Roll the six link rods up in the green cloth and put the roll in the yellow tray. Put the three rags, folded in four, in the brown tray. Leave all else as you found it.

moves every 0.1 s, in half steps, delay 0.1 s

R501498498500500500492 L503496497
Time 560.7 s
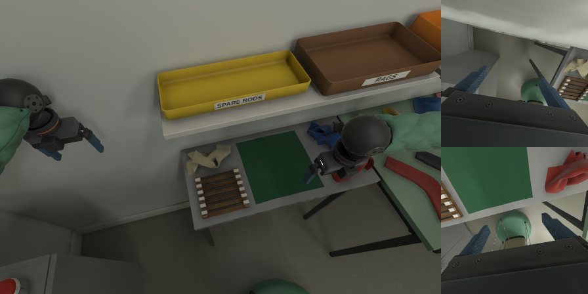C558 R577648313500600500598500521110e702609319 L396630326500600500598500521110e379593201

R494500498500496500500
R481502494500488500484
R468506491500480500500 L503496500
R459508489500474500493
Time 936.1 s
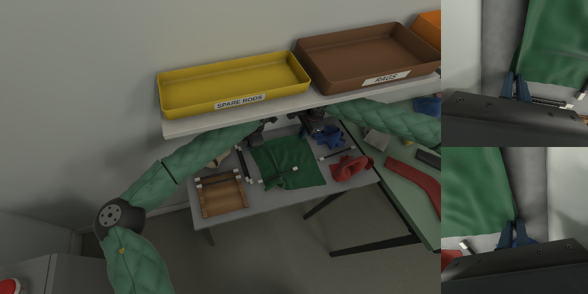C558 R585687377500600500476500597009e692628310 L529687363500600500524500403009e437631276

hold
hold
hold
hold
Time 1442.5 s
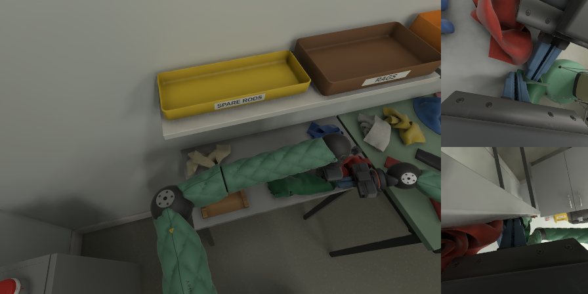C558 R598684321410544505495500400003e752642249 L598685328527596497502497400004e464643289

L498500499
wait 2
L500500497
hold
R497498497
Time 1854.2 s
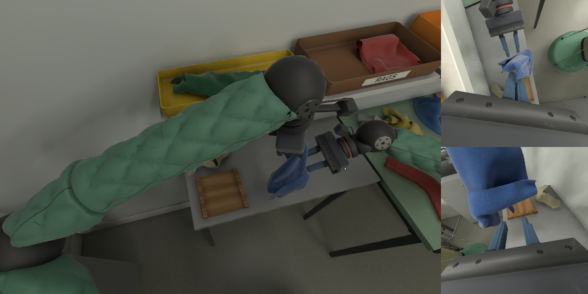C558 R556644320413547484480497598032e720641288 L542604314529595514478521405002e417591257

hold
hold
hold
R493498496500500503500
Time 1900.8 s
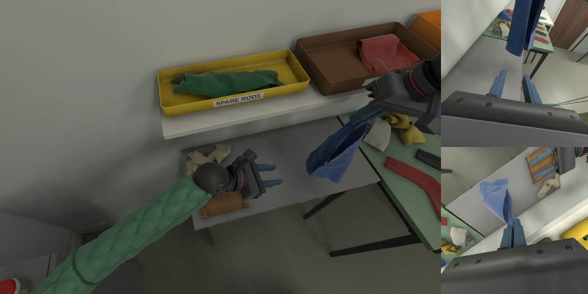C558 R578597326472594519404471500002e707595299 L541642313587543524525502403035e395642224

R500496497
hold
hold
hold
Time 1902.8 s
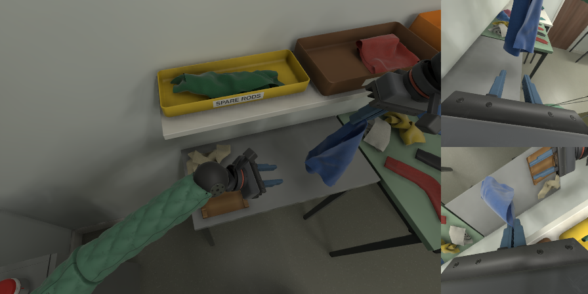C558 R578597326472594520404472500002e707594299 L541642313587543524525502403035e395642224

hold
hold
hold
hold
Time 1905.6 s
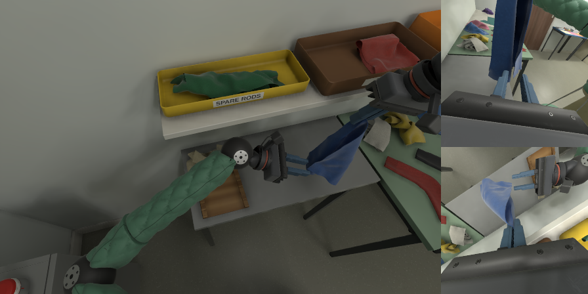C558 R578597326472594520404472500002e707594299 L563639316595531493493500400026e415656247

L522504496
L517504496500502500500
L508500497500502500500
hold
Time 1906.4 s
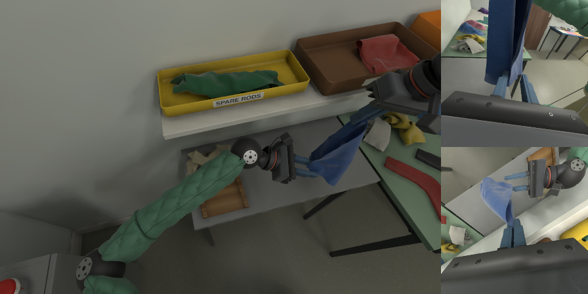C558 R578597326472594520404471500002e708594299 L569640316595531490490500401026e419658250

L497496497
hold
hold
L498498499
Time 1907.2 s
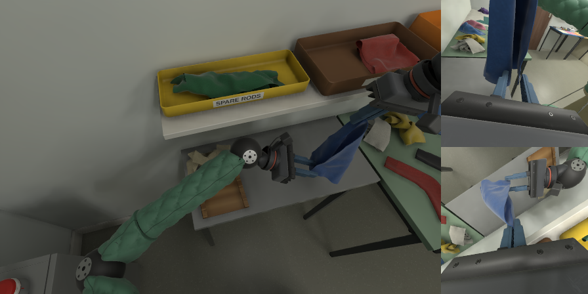C558 R578597326472594519404471500002e708594299 L569640316595531491490500401026e419658250

hold
hold
hold
hold
hold
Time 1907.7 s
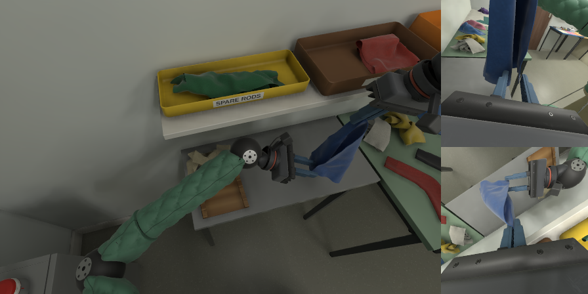C558 R578597326472594519404471500002e707594299 L569640316595531491490500401026e419658250

hold
L498496496500500500491
L498496493500500500490
L498498493500500500483
L498498493500500500491
L500498494500500500491
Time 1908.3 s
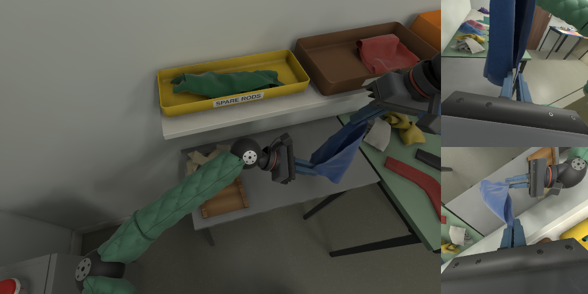C558 R578597326472594520404471500002e708594299 L568640315595531490490500401008e418658249

hold
L498496496
hold
hold
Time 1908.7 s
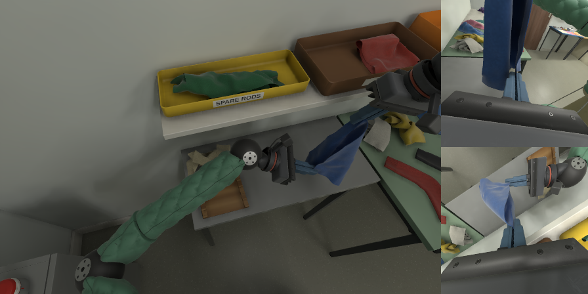C558 R578597326472594519404471500002e707594299 L568640315595531490490500401002e418658249

hold
hold
hold
R501502496499506502500 L491496498502494504500
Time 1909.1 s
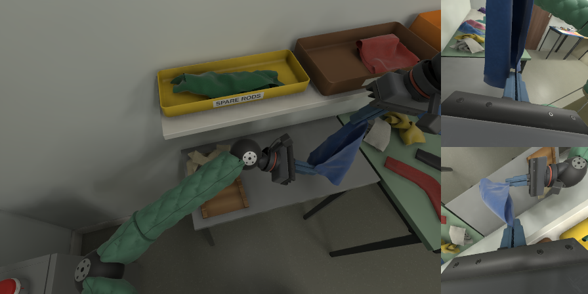C558 R578597326472594519404471500002e707594299 L568640315595531490490500401002e418658249

R504508495495516503500 L481494497502490510500e478468492
R505512494493522505500 L473492495504486517500
R504512493493526505500 L470492495504484520500
R505516494493528505500 L467492495504482520500
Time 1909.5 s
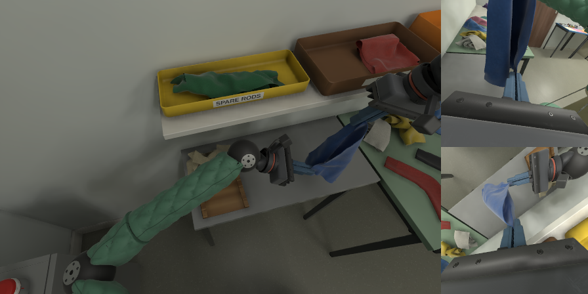C558 R579599326472594519406469512002e709595298 L565640314592539498497501400002e412648247

R505516494492530506500 L464492495504482520500
R507518495493532508500 L464490495504482522500
R508518494493532508500 L467490495505482525500
R508518494493530508500 L468486494505484525500
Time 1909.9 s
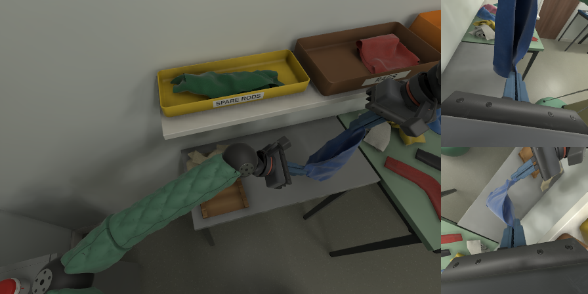C558 R580603325472594521412466534002e712597296 L558638314585552511510505401002e406636243

R508520494493530508500 L468484494503484524500e485434495
R508520494493530508500e511510494 L468482494502484525500e492436501
R508522494493532508500e512510492 L468478494502484528500
R509522492493532508500e512510492 L470476492502486531500
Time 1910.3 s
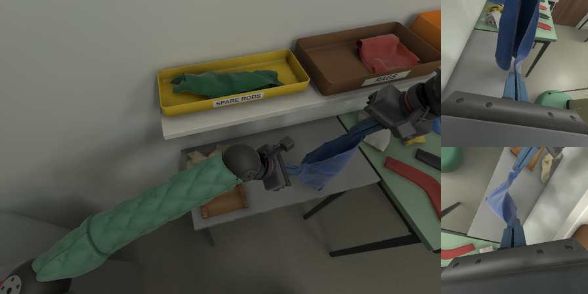C558 R582608324472593522422464551002e714599295 L552636313574564520519509402002e403625242

R508522491493530508500 L471478494502486531500
R508520494493528508500 L474478493502488528500
R505522494493528508500 L477480493502488525500
R505520494492528509500 L481482494502490525500
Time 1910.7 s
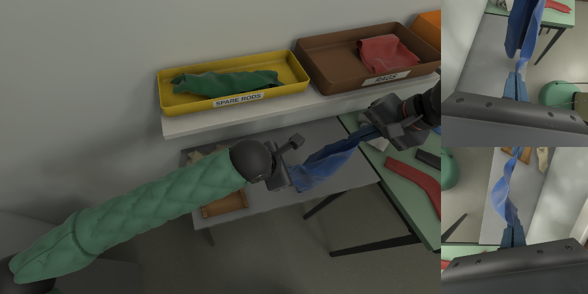C558 R584613323471593524437463569002e717600293 L546632312557577528526515405002e403613243

R504518495491528508500 L484482494502490525500
R505520494491530508500 L484482494502492525500
R502520494493528508500 L484482494502492525500
R502520494493528508500 L485482495502492523500
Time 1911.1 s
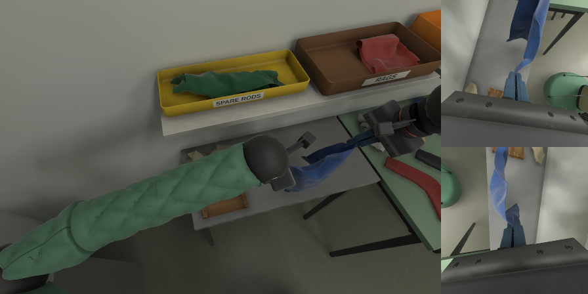C558 R585618323471593524455465582002e719603291 L542629311540586532529521407002e406603246

R502518494491526508500 L487482494502492523500
R502516494492524506500 L485486495503492521500
R502514494493522508500 L488486495501494520500e517466514
R500512494495518506500 L491488495501494514500e516472512
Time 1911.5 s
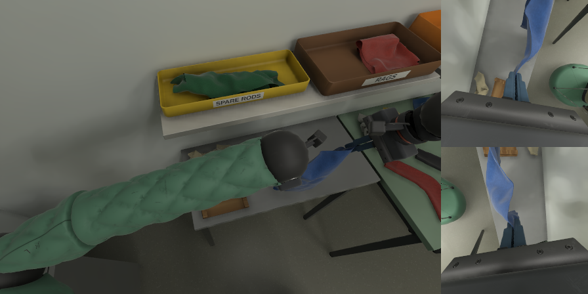C558 R586623322471592525475468591002e722605290 L539626311522591535530528409002e410593250

R500508494496514505500e500506500 L494490495501496511500
R498502496499508502500e499500502 L495494496502498507500
hold
L497498497
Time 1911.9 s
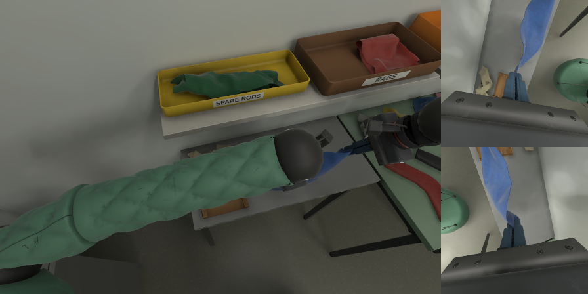C558 R586624322470592525484469594002e722605289 L538624310515592536530530410002e412589251

hold
hold
hold
hold
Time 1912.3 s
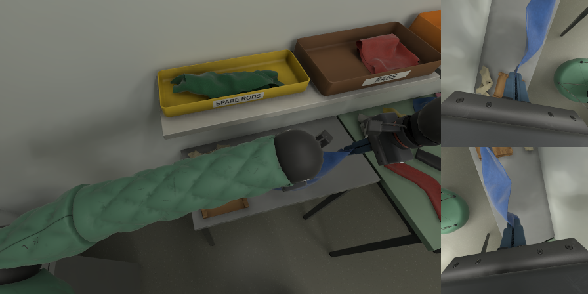C558 R586624322470592525484469594002e722605289 L538624310515592536530531410002e412590251

hold
hold
hold
hold
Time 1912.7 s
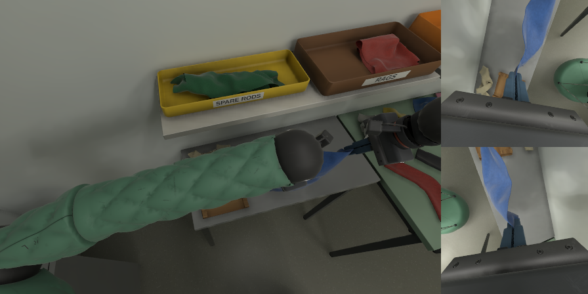C558 R586624322470592525484469594002e722605289 L538624310515592536530531410002e412590251

hold
hold
hold
hold
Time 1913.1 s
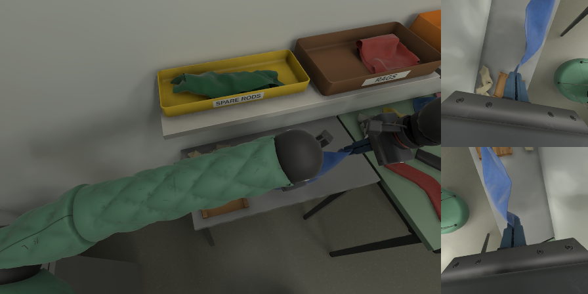C558 R586624322470592525484469594002e722605289 L538624310515592536530531410002e412590251

hold
hold
hold
hold
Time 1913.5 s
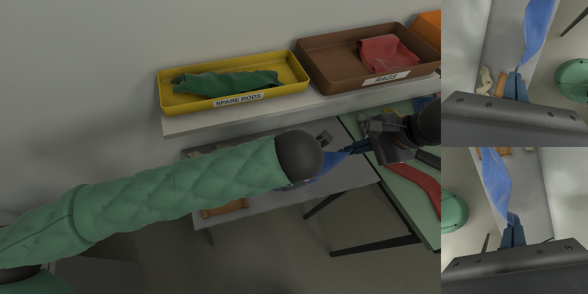C558 R586624322470592525484469594002e722605289 L538624310515592536530531410002e412590251

hold
hold
hold
hold
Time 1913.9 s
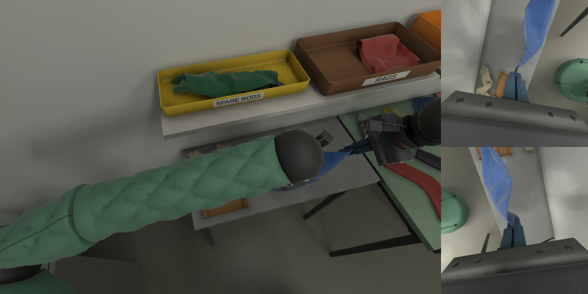C558 R586624322470592525484469594002e722605289 L538624310515592536530531410002e412590251

hold
hold
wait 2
R502502486496500499500 L499500486496500499500
R505506476490498496500 L502506473490502499500
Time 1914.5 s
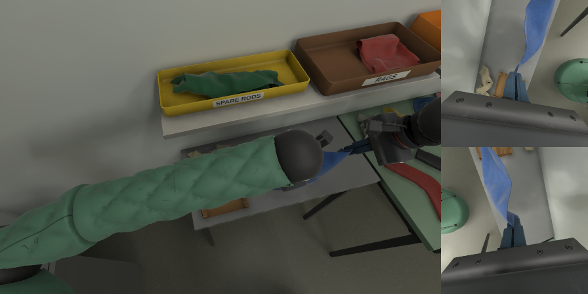C558 R586625321471592524484470594002e722605289 L538625310515592535530530409002e412590250

R510510464487498494500 L504510461486504498500
R511510459484496494500 L504512456483504498500
R512512455482496493500 L504512453481504497500
R514514454481496491500 L503514450480504499500
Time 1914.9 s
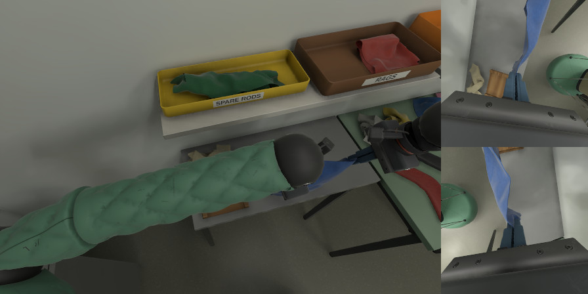C558 R589627313474596514481481596002e723606288 L539627301517596524528519406002e411591250

R511514457482496493500 L502516454481504497500
R510514461484496494500 L503516460483504498500
R508516470488498495500 L501516469487502500500e500512503
R504516480493498496500 L500514479493502499500e497512500
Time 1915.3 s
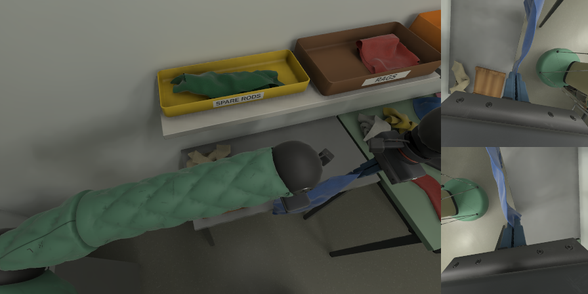C558 R591631306478597503478492597002e724607288 L540631294519597513526508404002e411594250

R501514493 L498514493e497514500
R498514506502500501500 L496516505502500501500
R494514519507502501500 L493516518506498502500
R493516526511502502500 L493516526511498502500
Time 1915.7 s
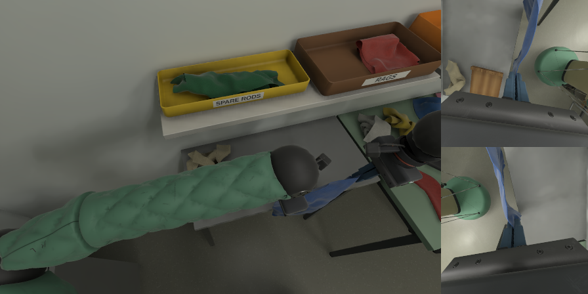C558 R591635307478598503478492597002e724609287 L540635294518598513526508404002e411595250

R491516532513502503500 L491518532514498502500
R491516535515504505500 L490518533514496502500
R490518536516504503500e496510505 L490518536515496505500
R491518537516504503500e497510503 L490518536516496503500e506508505
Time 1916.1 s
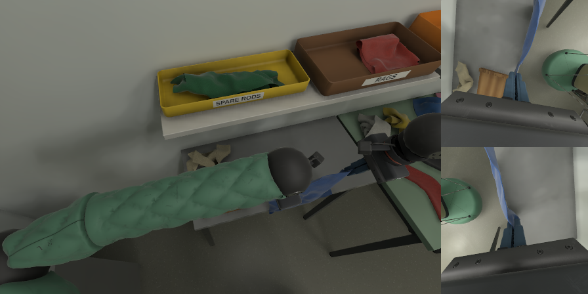C558 R590639313476596512480483596002e724611287 L538639301516596522527517405002e410597250

R491518535516504503500e497512503 L490518536516496503500e499506502
R491520535517504504500 L490520536517496504500e502514504
R490520536517504504500 L490520536517496504500
R491520537517504504500 L489520538517496504500
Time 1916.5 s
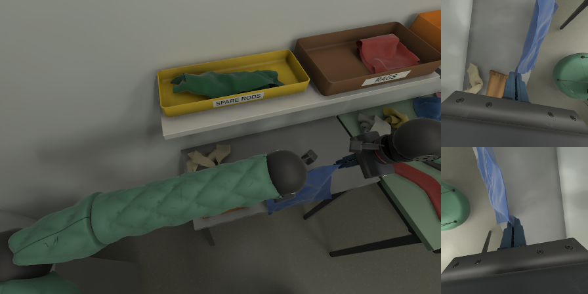C558 R588643321474594523483472594002e724612287 L536643309513594532529528408002e411598251

R490520539519504506500 L489520541520496504500
R490522539520504504500 L490522539520496504500
R489520541520504504500e496512505 L490520539520496504500
R489518541517504504500e495516506 L487520539517496504500
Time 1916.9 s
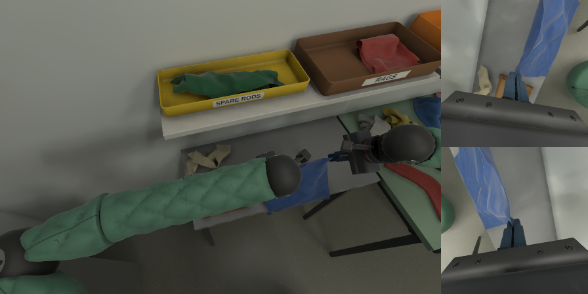C558 R587648330472589535486460591002e724616287 L534648318509589545530540414002e411601252

R490518539517504504500e492520506 L487522539517496504500
R492522540517504504500e489524506 L490524539516496503500
R490520542517502504500 L492520540516496503500
R489524541516502503500 L490522539516498503500
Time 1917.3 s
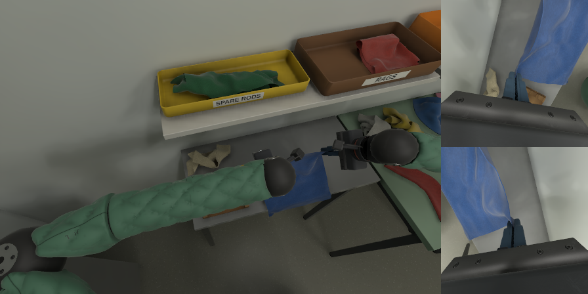C558 R585653339471584546490449586002e723619288 L532653326505584554531550420002e412604253

R490522539516504503500 L489522541516498503500
R490518539513504503500 L490518539513498503500
R490514539513502503500 L491514537513496503500
R490508536510502504500 L491510535511498502500
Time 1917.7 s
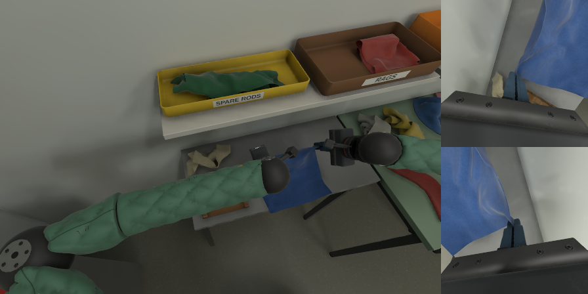C558 R583658348470578555493441580002e722623289 L531658335502578562531559425002e412608254

R492504533507502501500 L490506533507498501500e505510507
R491500535507502501500 L488502535504498501500e505504507
R490498536e481508516 L490498536504498501500e509502508
R491502535504500501500e485508514 L491504535504500501500
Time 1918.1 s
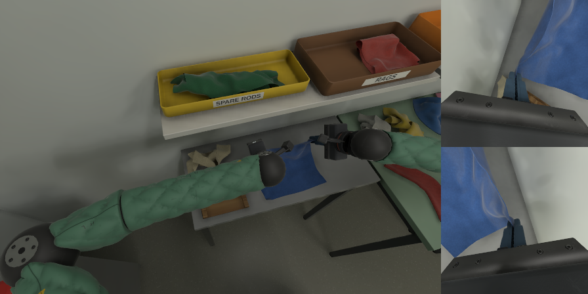C558 R581661356469575559495437577002e719626291 L528660344500575566532563429002e414610256

R493492536504500501500 L490494536506500500500
R492502530 L489500531504500501500
R491500529503502500500 L491498529
R493498526504502501500 L493498526503498500500
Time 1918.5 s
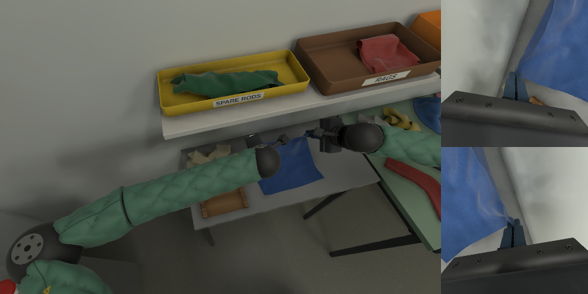C558 R579660364469574560495435576002e716626293 L527660351500573568531565430002e415611257

R496498520 L496498520503498500500
R497496513 L497498513
R496496507 L498496506
hold
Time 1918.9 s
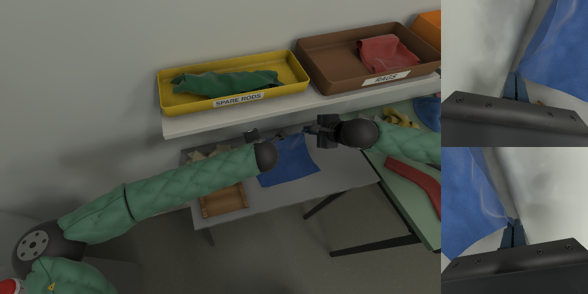C558 R579660368469573561496434575002e716626294 L526661355499573569532565431002e416611258

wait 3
L498498499
R497496497
hold
hold
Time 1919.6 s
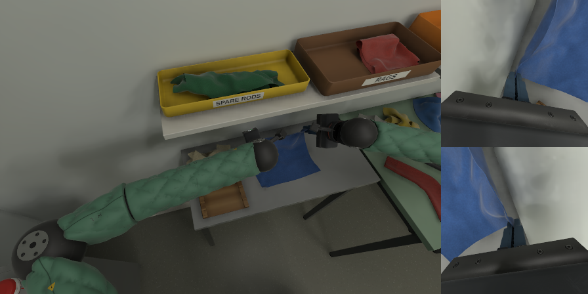C558 R579660368469573561496434575002e715626294 L526661355499573569532565431002e416611258

hold
R504496490501498498500 L502498489
R506498481 L506498478
R509498474500498497500 L509498468499498502500
R512498471 L510498464497498503500e509496508
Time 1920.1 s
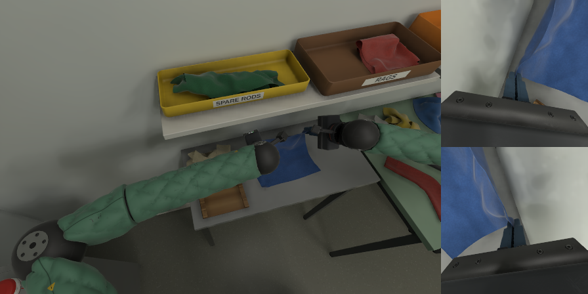C558 R580661365469573561495434575002e716626294 L527661352499573569532565431002e415611258

R513500469498496496500e511498491 L510500464497498503500e509494505
R513502469e511496491 L511502462497498503500
R512498468498496496500 L511500462496498502500
R512504468497496497500 L511506462496498502500
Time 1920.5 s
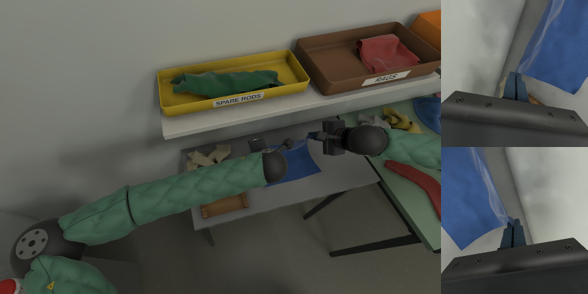C558 R582661360469574560491435576002e719625291 L529661345496574567531564430002e416610258

R511504472497496497500 L510504467497498500500
R509508474498498496500 L509508468497496500500
R510514477498498496500 L509514471496496502500
R510518477498496496500 L509520471496498502500
